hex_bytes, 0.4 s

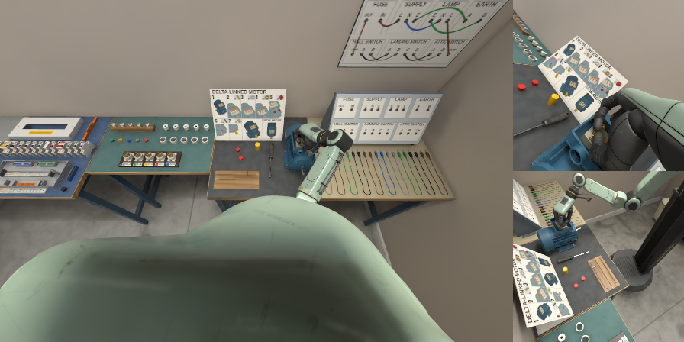R 220 725 559, -8 98 19, -37 -21 90, 0, tips 23 44 129, 31 66 131, 8 52 81, -14 50 73. Base. Camera 914, 0 88 48, 100 0 0

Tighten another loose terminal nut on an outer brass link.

800800800800800800FFF7E975784A81E89786580080080080080080F7FD800803
